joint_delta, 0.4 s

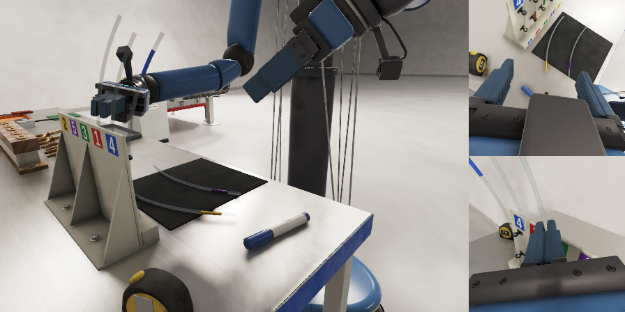R joints 42 4 82 91 -48 73, 581 -447 1054, 99 10 -3, 10 -97 23, 5. L joints -20 50 39 50 -84 -86, 628 -159 1094, -16 -75 -64, -98 21 0, 94. Torso joints 816. Base. Camera 1044 -149 1133, -93 -13 -33, -13 99 -3

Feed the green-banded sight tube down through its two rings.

R508520418561485457495 L500499503500499501500 B500500500
